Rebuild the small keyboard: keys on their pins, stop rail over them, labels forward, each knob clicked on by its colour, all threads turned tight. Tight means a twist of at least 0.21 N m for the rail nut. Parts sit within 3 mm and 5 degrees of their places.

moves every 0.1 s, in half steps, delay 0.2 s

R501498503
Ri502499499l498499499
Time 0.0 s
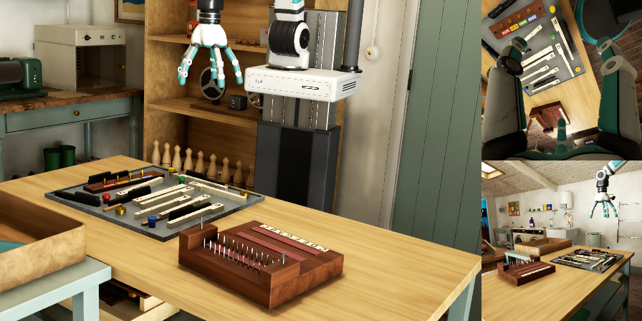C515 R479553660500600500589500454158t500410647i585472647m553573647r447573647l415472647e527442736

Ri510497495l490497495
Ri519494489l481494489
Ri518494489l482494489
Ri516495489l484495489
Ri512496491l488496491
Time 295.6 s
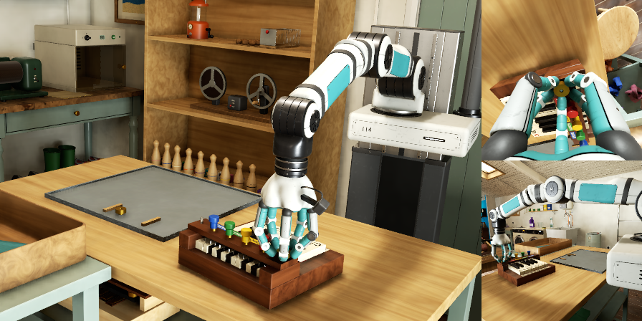C515 R526611506499600500409499540025t500480647i520494647m512517647r488517646l480494646e574525594

Rt500506497i492502496m496494497r504494497l507502497
Rt500516492i480506489m489485489r511485489l518506489
Rt500519490i476508486m487482486r514481486l523507486
Rr513483486
Ri478506487m487483486
R500498504500504500500t500517490r514483486
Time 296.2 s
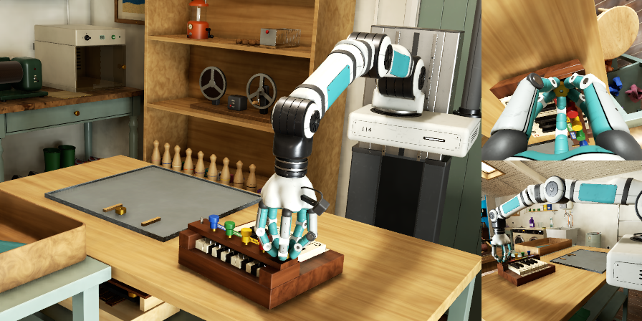C515 R526611506499600500409499541020t500482646i518495646m510514646r489514646l482495646e574525594

R500498504500508500500t500518490i477505486m487482485r514482486l522505486
R500498504500510500500t500518489m486482485l523505485
R500496504500514500500i476506485r514481485l524505485
R500496504500518500500t500520488i474507483m484481483r515480484l525505484
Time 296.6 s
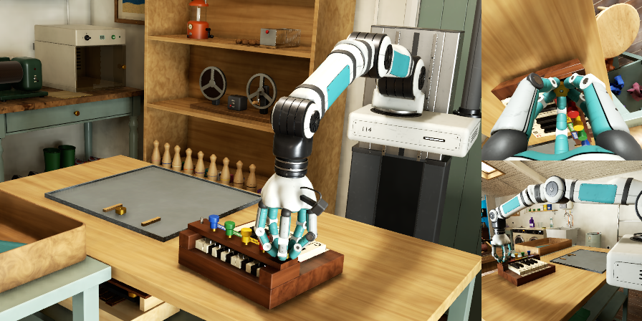C515 R526611506499600500411499546020t500482646i518494646m511514646r490515646l482495645e574525594

R498496504500518500500t500522486i472508480m481479480r516477481l528505481
R498496504500518500500t500523485i471509479m480478479r516476480l529504480
R498496504500518500500l530503480
R499496502500518500500m479479479r514476480l530501480
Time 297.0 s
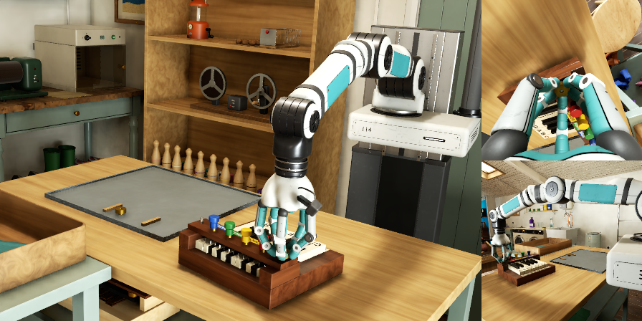C515 R526611506500600500417500556020t500482646i517493646m513513646r491515645l482497645e574525594

R499496502500516500500
R499496502499514502500i472512479m477481479r513475480l530499480
R499496502499512502500
R499496502500508500500m476481479r512475481l530497480
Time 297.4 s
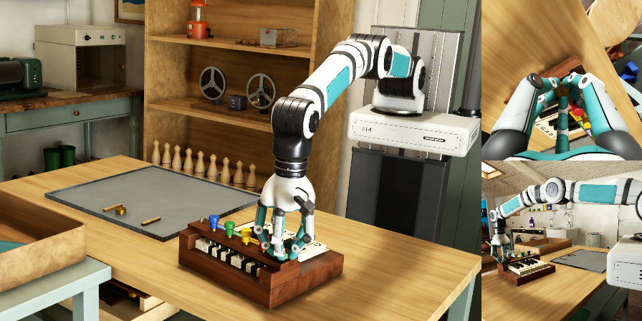C515 R526611506499600500425499566020t500482646i517493646m513512645r492515645l482497645e574525594

R498496504500506500500
Ri472513479m475482479r511474481l531496480
hold
hold
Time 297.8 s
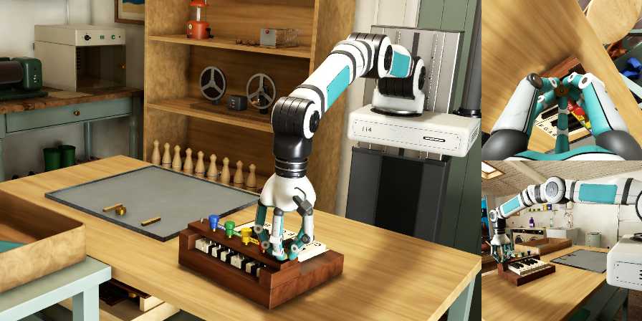C515 R526611506500600500426500568020t500482646i517493646m513512645r492515645l482496645e574525594

hold
hold
Ri472513479m474482479r511474481
hold
Rt501523486i473513480r512473480l523513484
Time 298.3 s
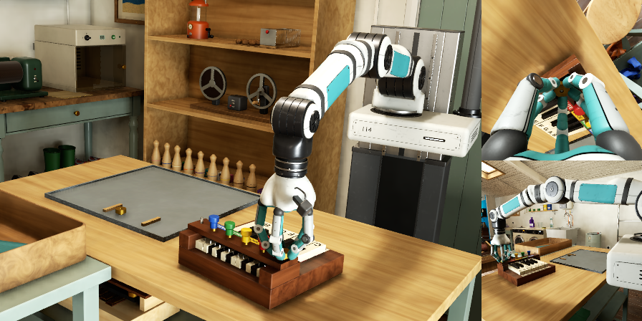C515 R526611506499600500426500568020t500482646i517493646m512513646r491515645l486488644e574525594

R500496504t501523486m476481479l522516484
hold
Rt501517490i479509487m481484485r512479486l518511488
Rt500506497i493503496m493494496r504492496l507504496
Rt500499500i500499500m500499500r500499500l500499500
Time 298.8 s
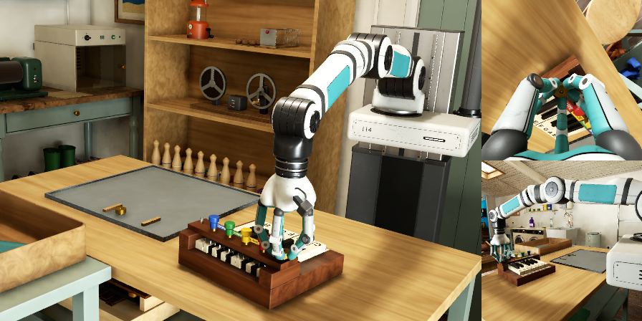C515 R526611505499600500426499568021t500482646i517495646m512514646r490516646l486487645e574525593

Rt500499500i501500500m500500499r499500500
Rt500499499m500501499l500499499
Rt500500499i500501499r499500499l500500499
Rt500498499i501500499m500502499r498501499l498500499
Ri502500499m500502500r498502499
Rm500502500r499501500l498500500
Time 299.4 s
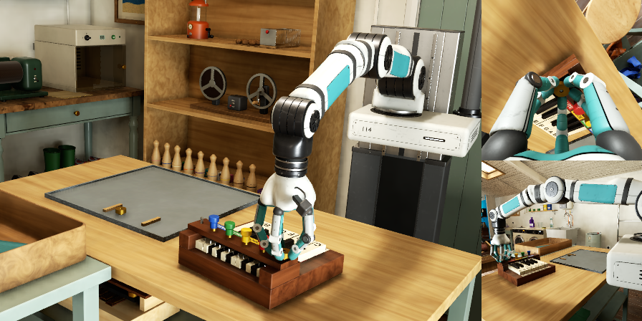C515 R526611506499600500427499568026t500478646i520493646m513516645r488517646l484485644e574525594

Ri501500500m500501500l499500500
Rl498503501
Rt500499501i501500501m501501501r499500501l497505502
Rm501502501r499501501l496505502
Rl497504502
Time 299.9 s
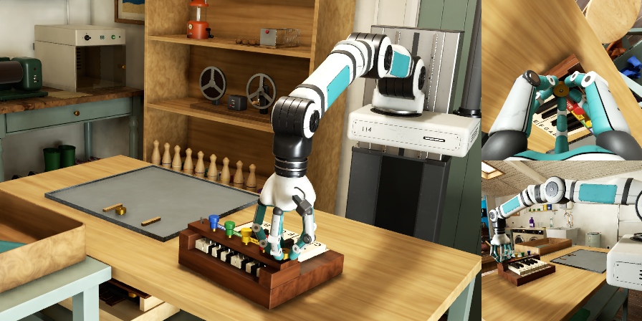C515 R526611506499600500427499568028t500477646i521493646m513517646r487518646l482488645e574525594

Ri501500500
Rl498502500
hold
Rt500499500i502499500m501501500r499501500l498500500
R501498503498494499500
R501496503499490497500r499501500
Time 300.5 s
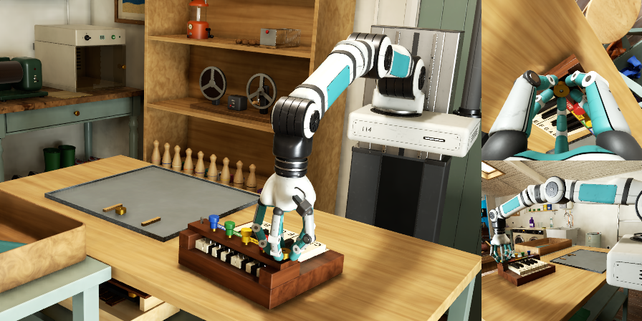C515 R526611506499600500427499568031t500476647i522493646m514519646r486519647l478493646e574525594

R500490504501488498500t500499500m500501500
R500484504500488500500
R501472503497492501500
R497464505
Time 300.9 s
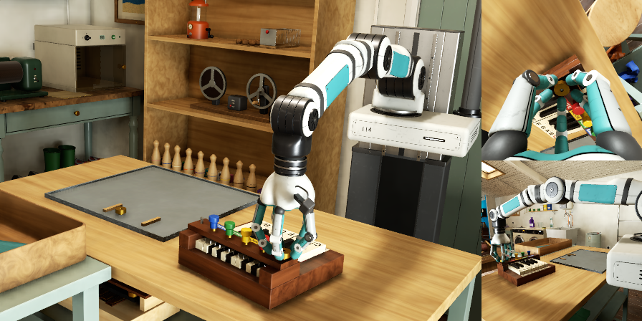C515 R526609506500600500421500562033t500475647i524492646m515520646r486520647l477492647e574525594

R484462519
R470466539
R451474558
R436484575501498498500
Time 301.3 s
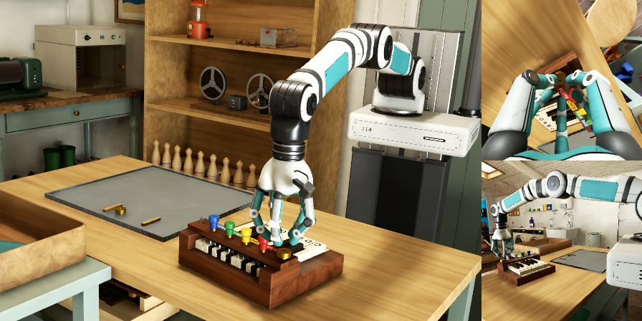C515 R522601511500600499420500561034t500475647i524492646m515520646r486520647l477492647e573517597

R428494583
R427496584
R430498584
R430498584
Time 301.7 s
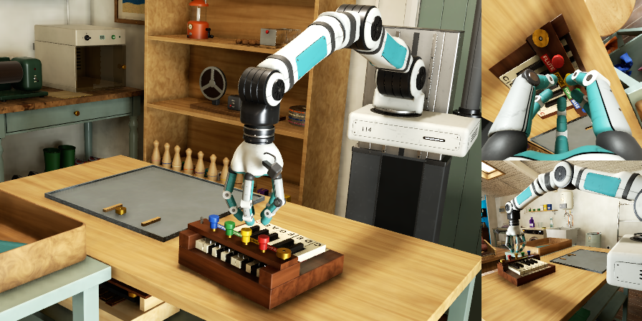C515 R506600529501600499420501560034t500475647i524492646m515520646r486520647l477492647e567508605

R428498583501498503500
R428498583
R431498582
R431500582
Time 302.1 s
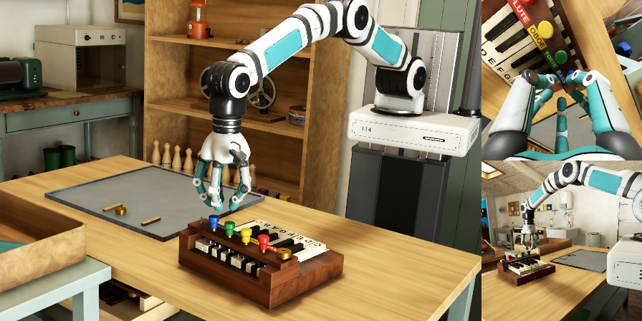C515 R492600544500600500419500559034t500475647i524492646m515520646r486520647l477492647e560504614

R431498582
R431498582500498500500
R431498582
R430500584
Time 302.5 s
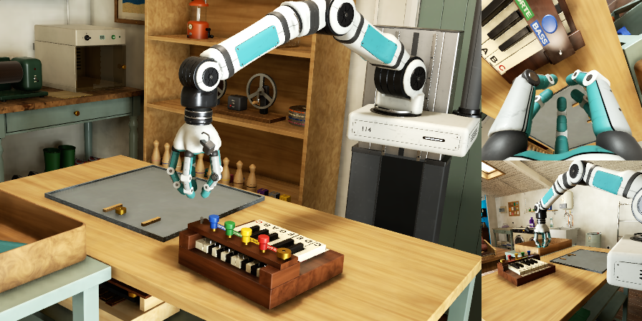C515 R476600562500600499419500559034t500475647i524492646m515520646r486520647l477492647e553504622

R431498582
R433498576
R447498563
R462498546
